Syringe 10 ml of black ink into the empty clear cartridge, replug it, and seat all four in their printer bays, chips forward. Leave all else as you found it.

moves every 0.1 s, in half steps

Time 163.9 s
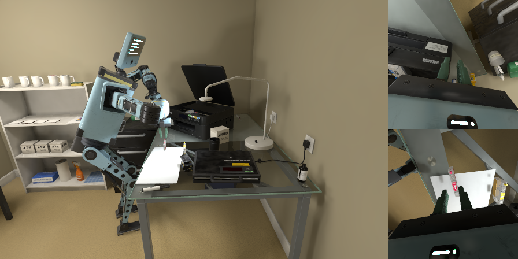C520 R440638586500600500600500504026e439575508 L418611685521595522429500571019e381538743

hold
R500508500500498500500
R502518498
R504530496500498500500
R504536496500498500500
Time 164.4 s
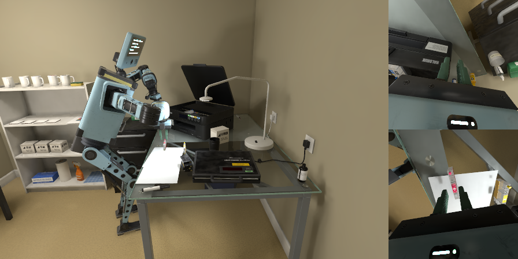C520 R440643585500600500600500505026e438576508 L418611685521595522429500571019e381538743

R502538498
R500532500
R500522500
R500514500
hold
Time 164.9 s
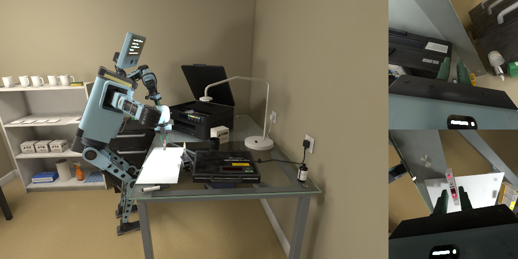C520 R440649585500600500600500506026e438579509 L418611685521595522429500571019e381538743

hold
hold
R502500500500500500474
hold
R500500500
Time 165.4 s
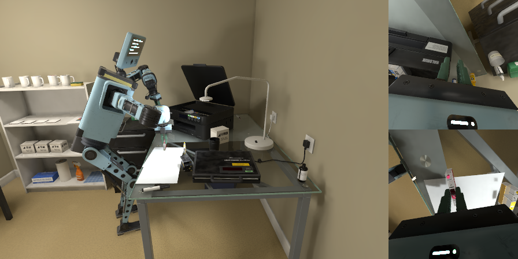C520 R440649585500600500600500506012e438579509 L418611685521595522429500571019e381538743

hold
hold
hold
R500490502
R502476504
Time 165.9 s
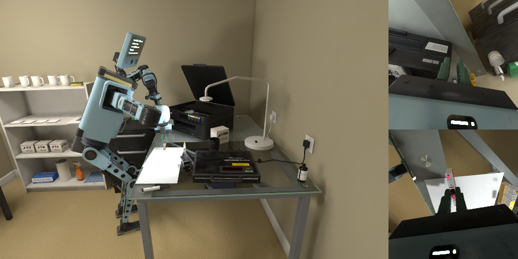C520 R440648585500600500600500506012e438579509 L418611685521595522429500571019e381538743

R507450511500506500500
R512426523500512500500
R520410542500518500500e536470539
R528402558500522500500
R535406569500524500500
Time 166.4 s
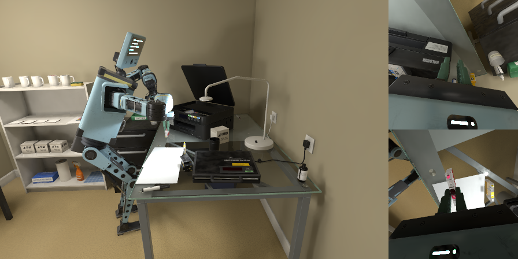C520 R446626595500600500600500491012e445573515 L418611685521595522429500571019e381538743

R540414577500524502500
R542422584500524500500
R545428590500524500500
R547436594500524500500
R549444596500524500500e530464600
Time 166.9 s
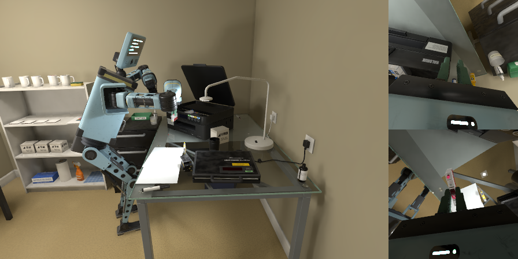C520 R458606619499600500595501469012e458566540 L418611685521595522429499571019e381538743

R550450600500524500500
R552456601502524498500
R552464603502524498500
R554470605502526500500
R555480609500526500500
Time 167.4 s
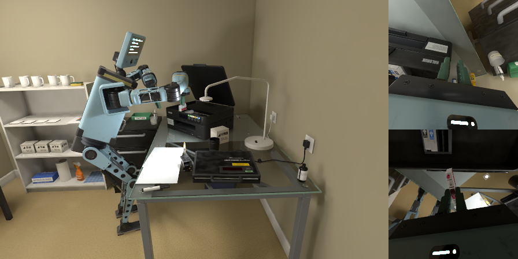C520 R472596646499600500585501447012e462559568 L418611685521595522429499571019e381538743

R557490609500524498500
R552508599500522498500
R547522590502522498500
R539536573502518498500
R531544553500514498500
